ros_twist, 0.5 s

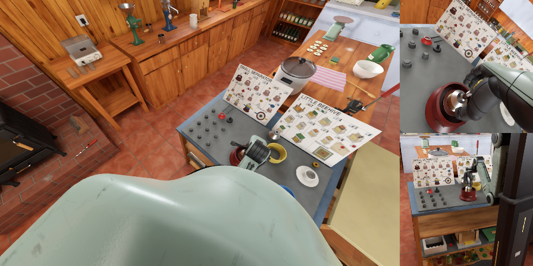R 496 -49 153, -1 0 -100, 99 -11 -1, 69, tips 20 12 149, 31 99 150, 8 100 150, -13 48 79. Base. Camera 89 34 852, 45 26 -85, 50 -87 0

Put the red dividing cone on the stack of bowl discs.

twist: {linear: {x: 0.132, y: 0.140, z: 0.093}, angular: {x: 0.00, y: -0.01, z: 0.57}}
gripper: {position: 0.069}
thumb: {thumb_x: 0.000, thumb_y: 0.000, thumb_z: 0.000}
index: {index_x: 0.000, index_y: 0.000, index_z: 0.000}
middle: {middle_x: 0.000, middle_y: 0.000, middle_z: 0.000}
ring: {ring_x: 0.000, ring_y: 0.000, ring_z: 0.000}
cmd_vel: {linear: {x: 0.000, y: 0.000}, angular: {z: 0.000}}
